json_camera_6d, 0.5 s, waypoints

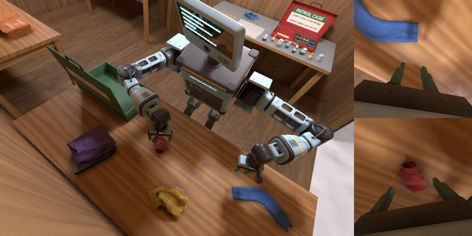R -97 119 953, -10 58 81, -99 -8 -7, 99. L 333 272 868, -11 57 81, -97 -25 4, 41. Base. Camera 941, 11 -58 -81
{"right": {"position": [-0.097, 0.119, 0.953], "rotation": [-0.021, 0.810, -0.587, -0.994, -0.079, -0.073], "gripper": 0.099}, "left": {"position": [0.333, 0.272, 0.868], "rotation": [-0.226, 0.781, -0.583, -0.968, -0.248, 0.043], "gripper": 0.041}, "base": [0.000, 0.000, 0.000]}

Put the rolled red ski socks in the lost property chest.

{"right": {"position": [-0.106, 0.164, 1.011], "rotation": [-0.031, 0.809, -0.587, -0.994, -0.087, -0.067], "gripper": 0.106}, "left": {"position": [0.333, 0.272, 0.868], "rotation": [-0.226, 0.781, -0.583, -0.968, -0.248, 0.043], "gripper": 0.041}, "base": [0.000, 0.000, 0.000]}
